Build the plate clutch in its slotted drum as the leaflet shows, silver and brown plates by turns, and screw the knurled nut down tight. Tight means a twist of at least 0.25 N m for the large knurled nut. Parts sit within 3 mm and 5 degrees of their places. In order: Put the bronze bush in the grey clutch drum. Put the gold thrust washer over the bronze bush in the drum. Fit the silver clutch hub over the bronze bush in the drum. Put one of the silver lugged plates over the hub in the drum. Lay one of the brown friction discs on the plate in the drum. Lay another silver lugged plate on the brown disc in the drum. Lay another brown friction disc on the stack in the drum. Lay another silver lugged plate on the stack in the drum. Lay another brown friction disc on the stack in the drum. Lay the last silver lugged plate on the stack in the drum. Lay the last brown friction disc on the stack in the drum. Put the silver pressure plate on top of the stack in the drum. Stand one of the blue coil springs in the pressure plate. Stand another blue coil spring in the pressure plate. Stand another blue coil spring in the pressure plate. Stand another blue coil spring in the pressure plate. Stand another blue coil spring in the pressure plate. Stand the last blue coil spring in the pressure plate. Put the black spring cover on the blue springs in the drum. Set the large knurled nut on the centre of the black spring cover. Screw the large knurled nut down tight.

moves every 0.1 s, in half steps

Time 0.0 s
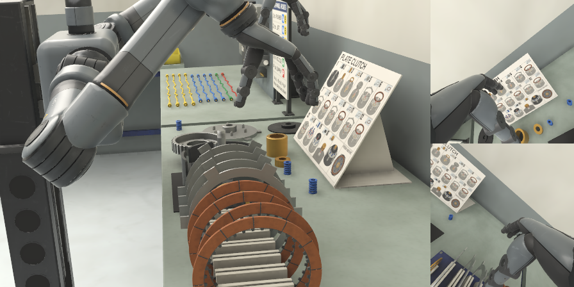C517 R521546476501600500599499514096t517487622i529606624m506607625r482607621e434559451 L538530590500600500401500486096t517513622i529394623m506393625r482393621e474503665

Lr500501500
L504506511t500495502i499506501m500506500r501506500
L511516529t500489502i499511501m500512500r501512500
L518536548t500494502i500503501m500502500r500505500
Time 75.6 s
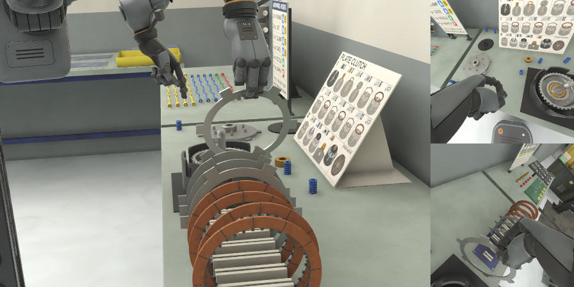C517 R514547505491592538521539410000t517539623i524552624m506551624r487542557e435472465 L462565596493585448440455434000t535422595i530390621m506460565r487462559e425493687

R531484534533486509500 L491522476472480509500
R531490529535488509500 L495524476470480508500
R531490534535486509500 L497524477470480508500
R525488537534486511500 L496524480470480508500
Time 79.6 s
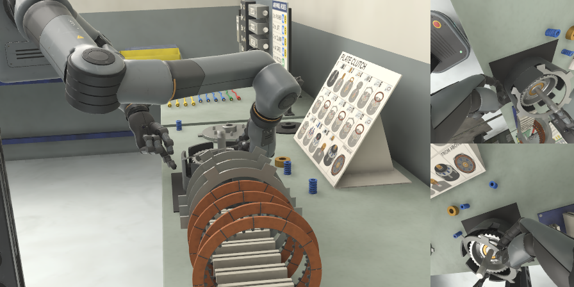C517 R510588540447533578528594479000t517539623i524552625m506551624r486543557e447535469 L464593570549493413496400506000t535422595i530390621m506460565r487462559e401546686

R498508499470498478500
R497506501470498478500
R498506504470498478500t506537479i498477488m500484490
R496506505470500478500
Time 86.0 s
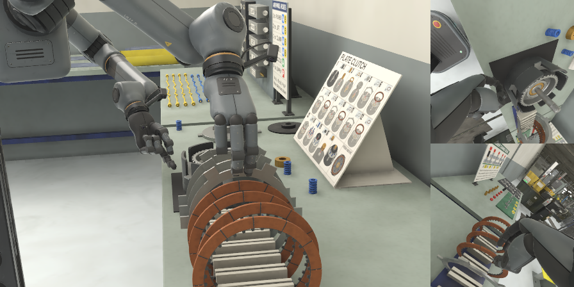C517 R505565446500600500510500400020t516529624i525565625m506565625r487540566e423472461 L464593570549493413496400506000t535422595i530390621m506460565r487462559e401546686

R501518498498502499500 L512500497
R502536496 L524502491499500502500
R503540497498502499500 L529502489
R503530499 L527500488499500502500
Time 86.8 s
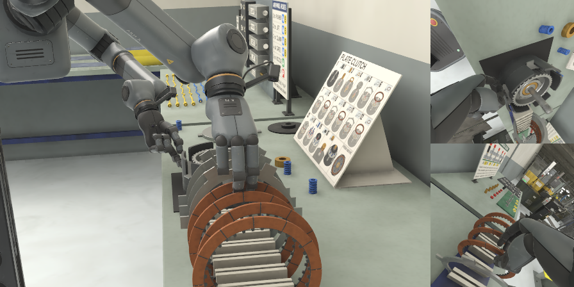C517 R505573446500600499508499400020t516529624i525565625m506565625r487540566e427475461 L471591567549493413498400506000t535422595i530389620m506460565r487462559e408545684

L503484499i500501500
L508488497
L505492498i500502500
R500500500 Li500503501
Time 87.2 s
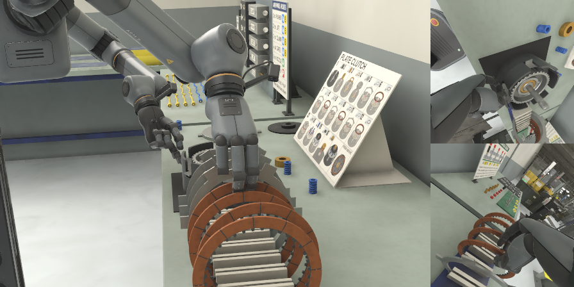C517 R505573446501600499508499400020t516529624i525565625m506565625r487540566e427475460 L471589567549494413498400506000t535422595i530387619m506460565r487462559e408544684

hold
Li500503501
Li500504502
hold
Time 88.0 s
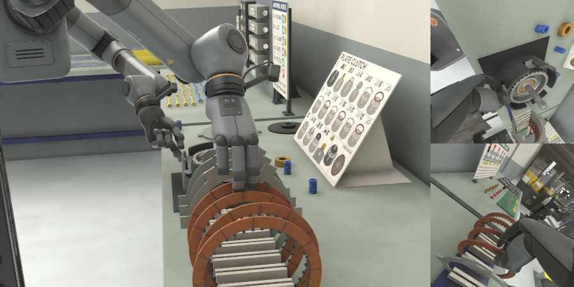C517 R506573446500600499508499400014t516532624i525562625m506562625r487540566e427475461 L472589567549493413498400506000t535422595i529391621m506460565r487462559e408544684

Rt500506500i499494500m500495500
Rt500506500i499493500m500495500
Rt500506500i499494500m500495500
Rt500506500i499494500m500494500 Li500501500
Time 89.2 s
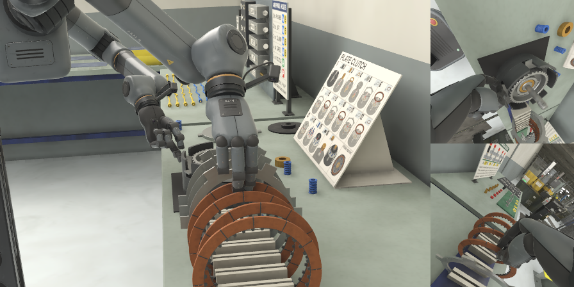C517 R506573446500600499508499400000t515540623i524554625m506554624r487540561e427475460 L472589567549493413498400506000t535422595i529390621m506460565r487462559e408544684

hold
Rt508539478r500501497
Li500501501
hold
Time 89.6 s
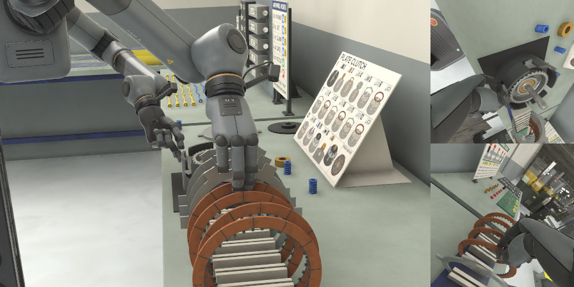C517 R506573446500600499508499400000t515540623i524554625m506554624r487541558e427475461 L472589567549493413498400506000t535422595i530390621m506460565r487462559e408544684

R500494500r500501499
R500476500 Li500501500
R500454500
R497428501
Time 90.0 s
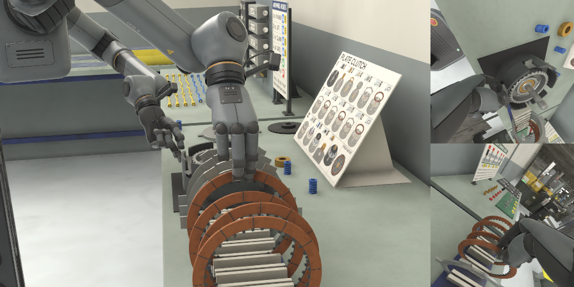C517 R506566446500600499508499400000t515540623i524554625m506554624r487542557e425473461 L472589567549493413498400506000t535422595i530389620m506460565r487462559e408544684

R499410502
R500396500
R499392502 Li500502501
R500392500
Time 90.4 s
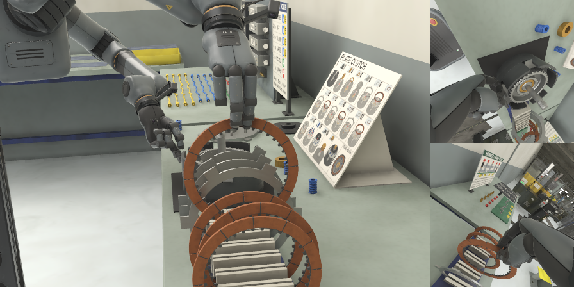C517 R506544446501600499508499400000t515540623i524554625m506554624r487542557e417467463 L472589567549493413498400507000t535422595i530389620m506460565r487462559e408544684

R502394501e472494503
R510394507502498501500
R522398514504498502500
R542416532510496502500 Li500502500
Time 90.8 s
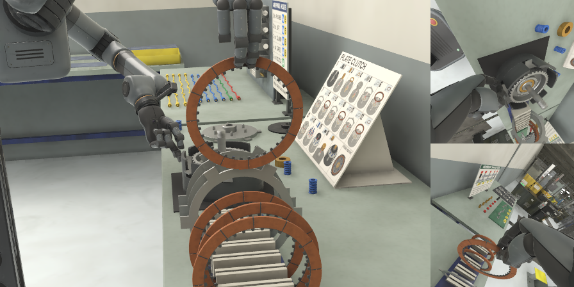C517 R508524447501600500509500400000t515540623i524554625m506554624r487542557e414466463 L472589567549493413497400507000t535422595i530390621m506460565r487462559e408544684

R562440548514492502500
R574468560518490504500
R580492567521488503500 Li500502501
R578510570521488503500 Li500503501
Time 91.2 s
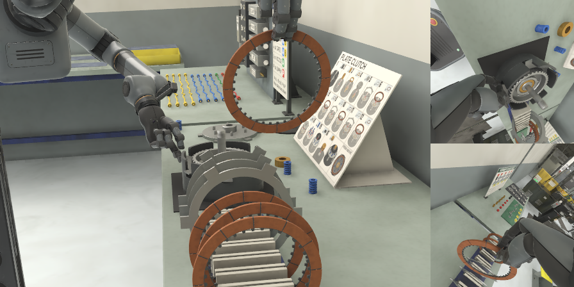C517 R525516462497599516517516403000t515540623i524554625m506554624r487542557e429474461 L472589567549493413498400507000t535422595i529390620m506460565r487462559e408544684

R573520572523488504500
R567526574524488504500 Li500502501
R564530577524488504500t509539477m500482489r500501500
R560534580526488505500
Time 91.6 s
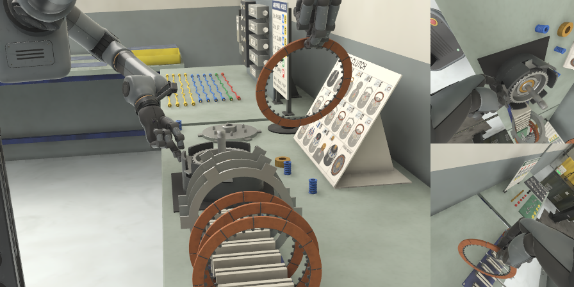C517 R540523479491594533525534409000t516540623i524554625m506554624r486542557e447485465 L472589567549493413498400506000t535422595i529391621m506460565r487462559e408544684

R555536582527488508500 Li500501500
R548536583531488510500e560530538
R543538585531488510500
R534538585533488510500 Li500501501
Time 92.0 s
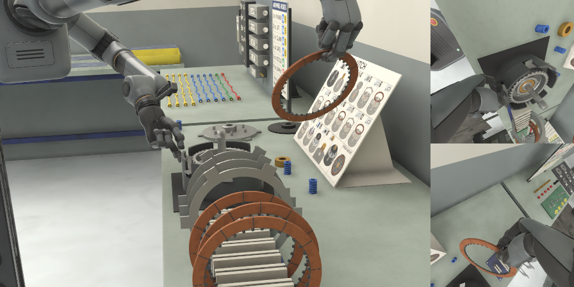C517 R549530495482585549529553420000t516540623i524554625m506554624r486543557e462493473 L472589567549493413498400507000t535422595i529391620m506460565r487462559e408545684

R524540588533488510500
R513538587532488512500 Li500501501
R503540585533490515500
R488540580533490515500
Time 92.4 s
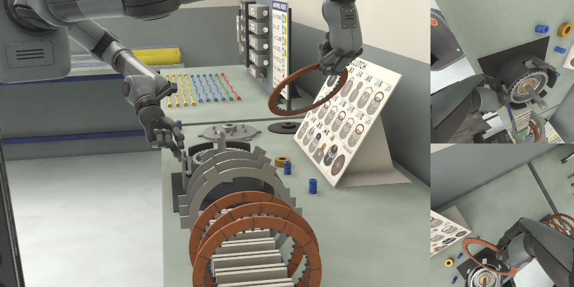C517 R552538515469568566529573438000t516540623i524554625m506554624r486543557e470500481 L472589567549493413498400507000t535422595i530390621m506460565r487462559e408544684

R473540575533490515500 Li500501500
R453538566532492517500
R437534557532492517500
R425530545532492517500e470514465
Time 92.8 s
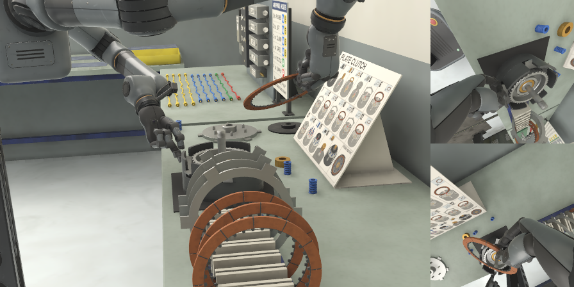C517 R543546531457547577523588459000t516540623i524554625m506554624r486543557e469506480 L472589567549493413498400507000t535422595i530390620m506460565r487462559e408544684

R414530536531490518500e466512463
R406530528530490520500e461510460
R402532522530492520500e455504458 L500500500
R402536517530492520500
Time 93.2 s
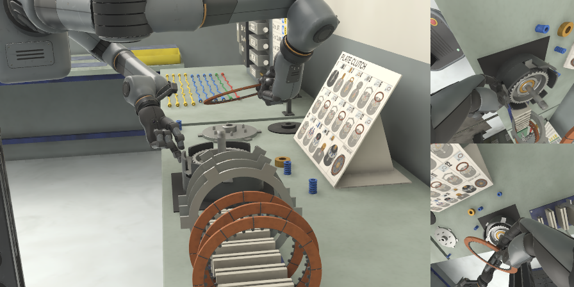C517 R523553538447522582512598482000t516540623i524554625m506554624r486543557e460508471 L472589567549493413498400507000t535422595i530390620m506460565r487462559e408545684

R409540512527492519500i498477488m500484490
R438552505518494513500
R471560500
R491560500503498503500 Li500502501
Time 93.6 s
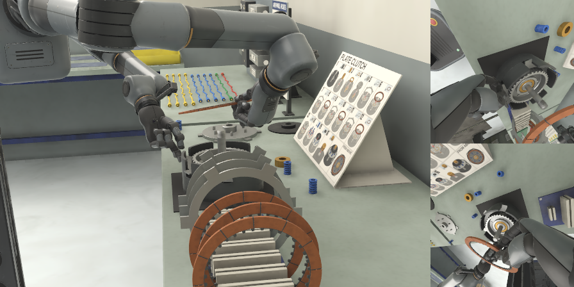C517 R510565540443506582504600496000t516539623i524553625m506553623r486543557e455511467 L472589567549493413498400506000t535422595i530390620m506460565r487462559e408545684

R497552501
R497530501
R498508499
R498498499
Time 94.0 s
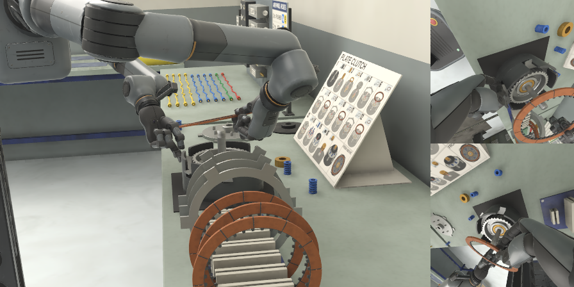C517 R510570540442505581503600496000t516539623i524553625m506553623r486543557e456515468 L472589567549493413498400507000t535422595i530390621m506460565r487462559e408545684

hold
hold
hold
Rm500485492 Li500502500
hold
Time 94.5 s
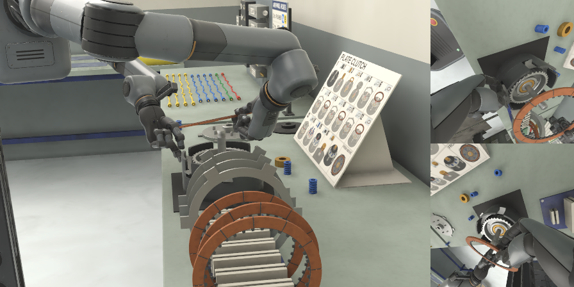C517 R510570540442505581503600496000t516539623i524553625m506553623r486543557e456515468 L472589567549493413498400507000t535422595i530390621m506460565r487462559e408545684

hold
hold
R496520500498506499500 Li500502501
R494540499497512497500
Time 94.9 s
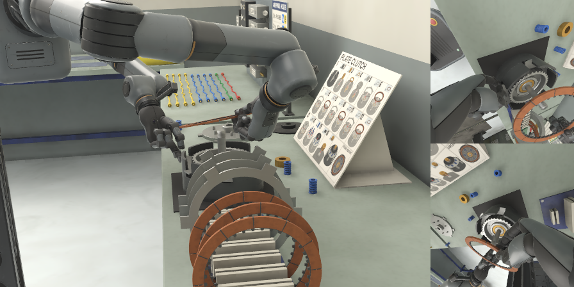C517 R510572540444506582504600495000t516539623i524553625m506554623r486543557e455515468 L472589567549493413498400507000t535422595i529391620m506460565r487462559e408545684

R494546499496514494500
R495542498496514494500 Li500501501
R496534498497508497500
R497526501
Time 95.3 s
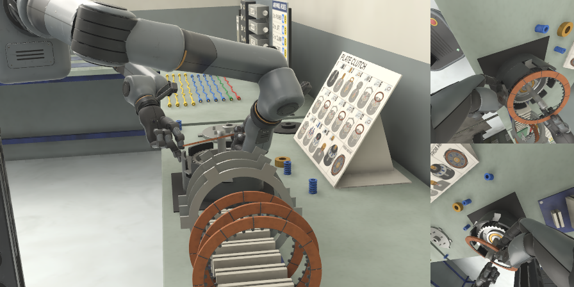C517 R509581540451511587507599492000t516539623i524553625m506553623r486543557e453516466 L472589567549493413498400506000t535422595i530390621m506460565r487462559e408545684

R499520502498500499500 Li500501500
R499514502495500498500
R497512501486500492500
R497510501478500486500
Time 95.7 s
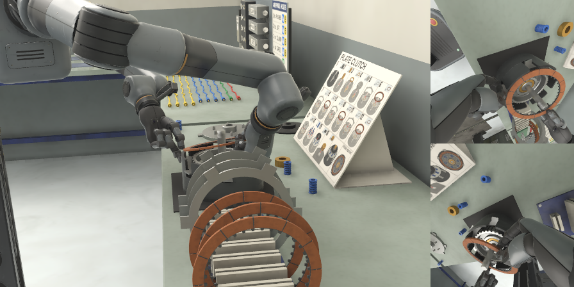C517 R510586539452517586510598486000t516540623i524553625m506554623r486543557e453517466 L472589567549493413498400506000t535422595i530390620m506460565r487462559e408545684

R499508502471500482500
R500510500467500481500
R502508496468500479500
R502506496468500479500
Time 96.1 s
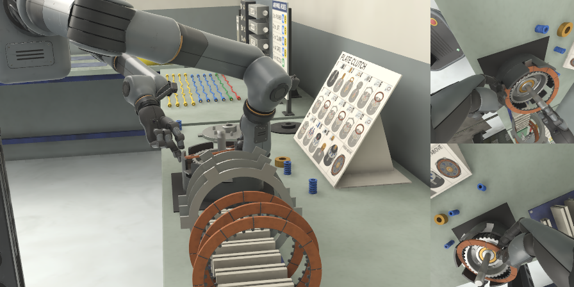C517 R510588539455540580522592467000t516540623i524554625m506554624r486543557e452511465 L472589567549493413498400507000t535422595i530390620m506460565r487462559e408545684

R502504496468500479500 Li500502501
R501502498468500479500
R501502498468502479500t508538478i498475487m500482489
R501504498470502480500
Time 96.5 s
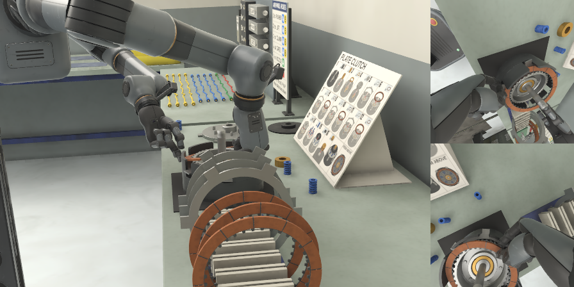C517 R510590539464566566536575444000t516541623i524555625m506555625r486543557e452508465 L472589567549493413497400507000t535422595i530390621m506460565r487462559e408545684

R502506496474500484500
R502506496479500488500
R502504496486500492500
Rt508536479i498472486
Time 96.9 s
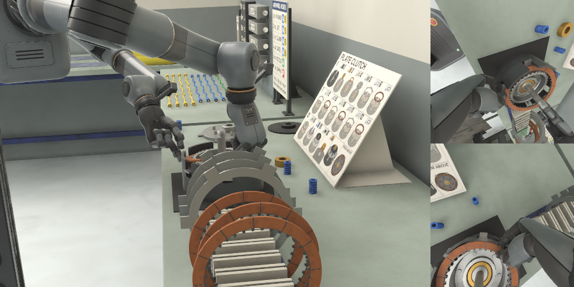C517 R510591539471578555543562434000t516542623i524557626m506556626r486543557e453509465 L472589567549493413497400507000t535422595i530390621m506460565r487462559e408545684

hold
hold
R504504491t504519492i499485494m500490494 Li500503500
R508504488t500499500i500499500m500499500
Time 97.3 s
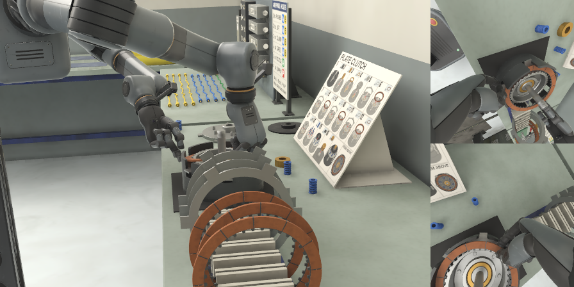C517 R510591539471578555543562434000t517541622i524557626m506556626r486543557e453509465 L472589567549493413497400507000t535422595i530390621m506460565r487462559e408545684

R510504483i500501500m500501500
R512500479t500500499i500502500m500502500 Li500503501
R515494472499500502500t500501499i500503500m500503500 Li500504501
R518484469t500498500i500504500m500503500
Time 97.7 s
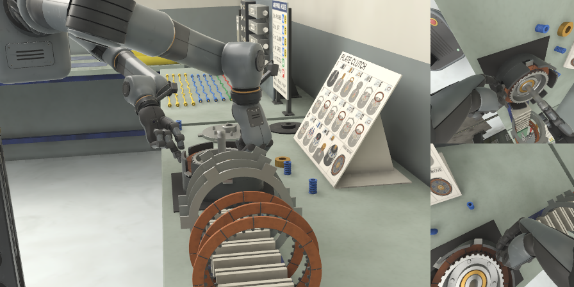C517 R513590533471579554542562434003t517539622i525559626m506558626r486543557e452508465 L472589567549493413498400506000t535422595i529392620m506460565r487462559e408545684

R520464465498502499500t500491501i501508499m500507499r500499504 Li500504502
R519444463495504498500t500490501m500507499r500499505
R513428451485510493500i500504499r500499505
R507420440479516488500r500499505 Li500501501
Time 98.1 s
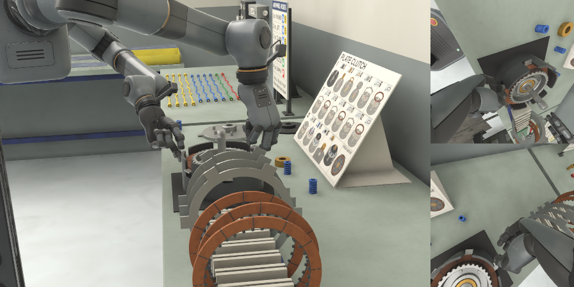C517 R517580525476582551541557429018t517530623i525566625m506565625r487542562e449500463 L472589567549493413498400507000t535422595i529392621m506460565r487462559e408545684

R501422430474520488500r500499504
R496428426472520489500r500499503 Li500501501
R495440423471522491500 Li500502501
R491452422470522493500r500500501 Li500502501
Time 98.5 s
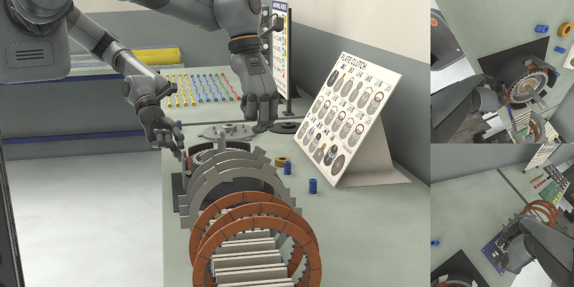C517 R517564509490593536533537413020t516529623i525565625m506566625r487540566e441487461 L472589567549493413498400507000t535422595i530389621m506460565r487462559e408545684

R483464422470522493500m500499500r500500501 Li500501500
R471476419469522495500
R456486419469522497500 Li500502500
R449494424468520499500 Li500504501
